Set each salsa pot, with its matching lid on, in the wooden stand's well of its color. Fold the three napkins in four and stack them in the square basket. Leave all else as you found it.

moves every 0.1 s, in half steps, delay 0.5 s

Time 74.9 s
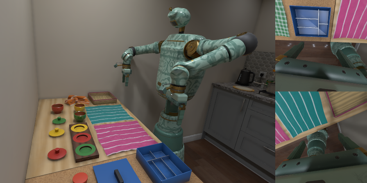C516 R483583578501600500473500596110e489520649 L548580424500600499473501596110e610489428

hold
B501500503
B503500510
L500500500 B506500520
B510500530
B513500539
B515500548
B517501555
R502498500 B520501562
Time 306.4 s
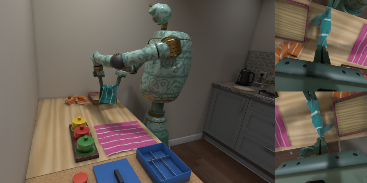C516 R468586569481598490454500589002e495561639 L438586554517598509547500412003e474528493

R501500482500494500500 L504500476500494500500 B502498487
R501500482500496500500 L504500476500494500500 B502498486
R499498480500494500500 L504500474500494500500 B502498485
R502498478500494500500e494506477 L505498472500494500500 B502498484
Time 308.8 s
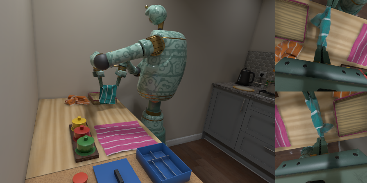C516 R468586569482598490453500588002e506564634 L438586554518598509547500412003e452529481

R502500466500490502500 L507498457498490500500 B503497476
R501498468500490502500 L507498459500490498500 B503497476
R501498468500490500500e496502473 L507500459500492498500 B503497476
R501498468500490500500e497502471 L507500459500492500500 B503497476
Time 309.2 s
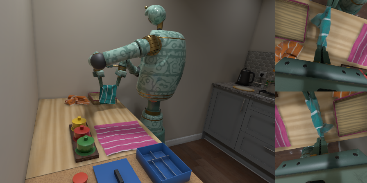C516 R468586569482598490453500588002e509564632 L438586554518598510547500412003e448529479

R501500470500492500500 L507498461500492500500 B502497478
R503500470498492500500 L507498461500490500500 B502497478
R503500470498492500500 L507500461500490500500 B503497478
R501498472500492500500 L506500463500492500500 B503498479
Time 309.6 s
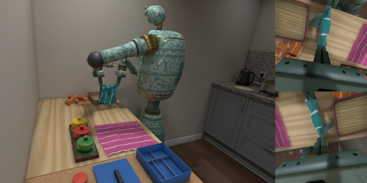C516 R467586569481598490453500588002e511564631 L438586554518598510547500412003e445527478

R500498474500492500500 L504500464498494500500 B502498480
R501498472500492500500 L504500466498492500500 B502497481
R502500474500492500500 L508498467500492500500 B502497481
R502500476500492500500 L505498468500494500500 B502498482
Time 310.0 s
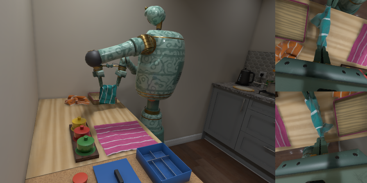C516 R468586569482598490453501588002e514564629 L438586554518598510547500412003e442526478

R502500478500494500500 L503500470500494500500 B502498483
R500498478500494500500 L503500472500494500500 B502498484
R501498480500494502500 L504500474500494500500 B502498485
R501498482500494502500 L506498477500494500500 B502498486
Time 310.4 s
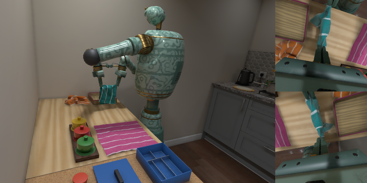C516 R468586569482598490453500588002e516563628 L438586554518598509547500412003e439524478

R501500482500496500500 L504498478500494500500 B502499487
R501500484500496500500e499502484 L502500478 B501499488
R500500486500496500500 L501500480500496500500 B501499490
R502498486500496500500 L505498483 B501499491
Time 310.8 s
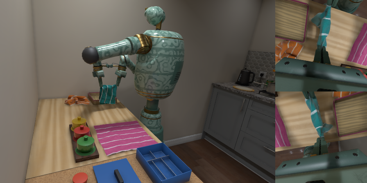C516 R468586569482598490453500588002e518562627 L438586554518598509547500412003e437522478

R502498488500496500500 L504498487500496500500 B501499492
R500500490 L502500488 B501499493
R501500492500498500500 L502500490500498500500 B501499494
R501500494 L501500492 B501499495
